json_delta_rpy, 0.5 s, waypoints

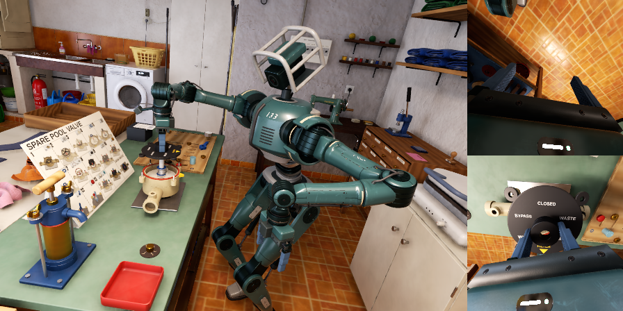R 505 -78 1024, -1 0 -100, -15 -99 0, 50. L 281 403 853, 0 0 -100, 0 100 0, 110. Base. Camera 737 931 1437, -44 -81 -38, -90 43 12

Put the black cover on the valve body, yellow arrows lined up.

{"right": {"position": {"x": 4.5, "y": 21.8, "z": -0.2}, "rotation": {"roll": 0.2, "pitch": -0.2, "yaw": 0.0}, "grip": 0.36}, "left": {"position": {"x": -0.3, "y": -0.3, "z": 0.3}}}
